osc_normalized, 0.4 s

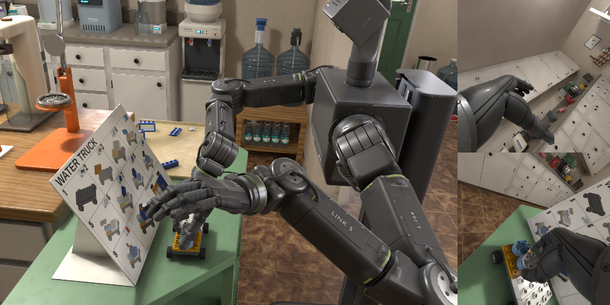R 443 187 73, -2 -2 -100, 80 60 -3, 23, tips 13 14 104, 13 64 105, 6 36 60, -8 34 54, -18 33 48. L 420 519 337, 66 56 -50, -38 -32 -87, 81, tips 13 10 103, 18 -89 104, 3 -90 105, -11 -90 102, -24 -88 86. Base. Camera 328 950 690, 3 -88 -47, -100 -6 4

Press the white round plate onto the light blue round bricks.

[0.006, -0.008, 0.085, 0.026, -0.020, 0.201, 0.41, 0.000, 0.000, 0.000, 0.000, 0.000, 0.000, -0.006, 0.001, 0.006, -0.006, 0.002, 0.004, -0.001, 0.000, 0.006, 0.000, 0.000, 0.000, 0.000, 0.000, 0.000, -1.00, 0.000, 0.000, 0.000, 0.000, 0.000, 0.000, 0.000, 0.000, 0.000, 0.000, 0.000, 0.000, 0.000, 0.000, 0.000, 0.000, 0.000, 0.000]
